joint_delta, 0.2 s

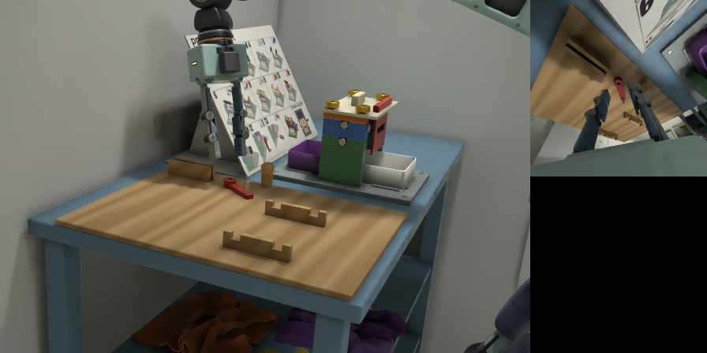R joints -15 63 -12 49 23 84 35, 621 163 946, -26 17 -95, -54 -84 -1, 42. Torso joints 391. Base. Camera 116 1196 1262, 36 -88 -31, -91 -40 6

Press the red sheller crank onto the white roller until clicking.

R500498501503500498498500 B500500500
